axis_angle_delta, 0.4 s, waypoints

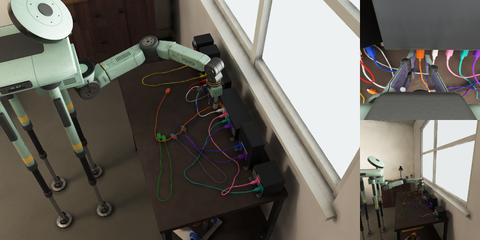R 803 -218 68, 5 -1 -100, -5 -100 0, 19. Base. Camera 262 -1377 1483, 19 61 -77, 94 -33 -3

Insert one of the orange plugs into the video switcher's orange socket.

position: 1.5 -0.1 -0.3; rotation: 0.27 -0.93 0.26 1.7; gripper: 0.0
base: 0.0 0.0 0.0
